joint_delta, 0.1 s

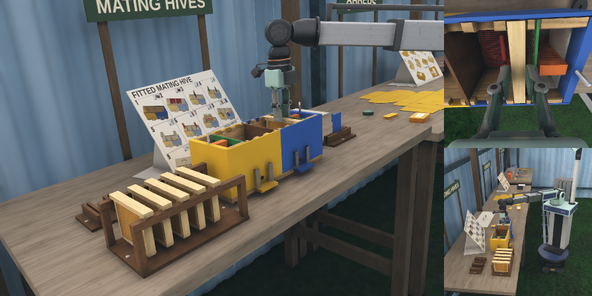R joints 16 97 177 177 0 -97 -134, 826 -221 152, 0 0 -100, -88 -47 0, 23. Torso joints 644. Camera 1206 748 408, -19 -93 -31, -97 23 -10

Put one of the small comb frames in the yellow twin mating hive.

R500503500500500497500511
